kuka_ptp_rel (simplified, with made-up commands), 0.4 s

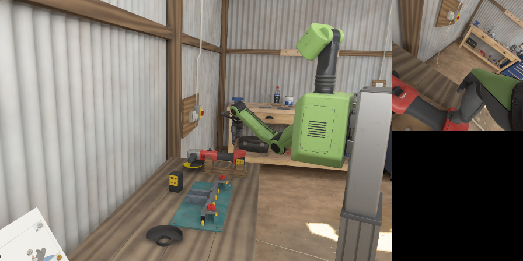R joints 38 33 87 -109 55, 560 -454 976, 0 9 -100, 31 -95 -9, 31, tips 15 15 124, 15 79 125, 6 43 74, -10 40 66. Torso joints 697. Base. Camera -119 1140 1405, 49 -84 -21, -86 -51 2

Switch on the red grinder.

PTP_REL {A1 -0.11, A2 0.12, A3 0.19, A4 -0.07, A5 0.08}
GRIP(30.5)
SET_base({forward 0.0, left 0.0, turn_left 8.42})
